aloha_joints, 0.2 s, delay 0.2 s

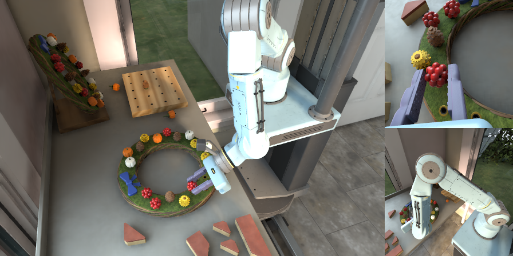R joints -37 49 18 126 -148 79 -38, 481 313 63, 87 0 -49, 0 -100 0, 29. Torso joints 514. Base. Camera 644 758 724, -25 -68 -69, -94 34 0
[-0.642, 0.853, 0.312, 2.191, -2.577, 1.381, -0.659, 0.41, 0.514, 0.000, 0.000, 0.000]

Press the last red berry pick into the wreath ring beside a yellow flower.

[-0.647, 0.878, 0.304, 2.184, -2.592, 1.391, -0.647, 0.01, 0.514, 0.000, 0.000, 0.000]
